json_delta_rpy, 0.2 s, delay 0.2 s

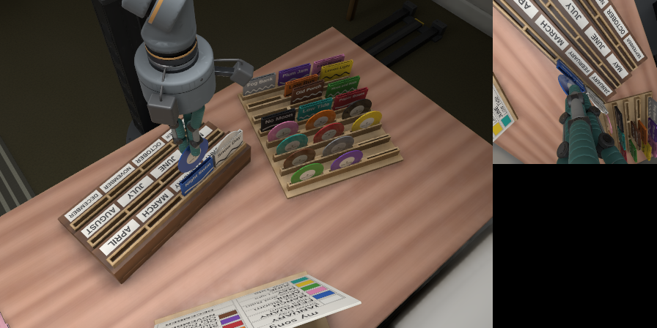R 543 -237 185, 0 0 -100, -98 -19 0, 6. Base. Camera 922 -416 764, -43 33 -84, 61 79 0

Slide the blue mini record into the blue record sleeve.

{"arm": {"position": {"x": 0.7, "y": -0.3, "z": -4.5}, "grip": 0.03}}
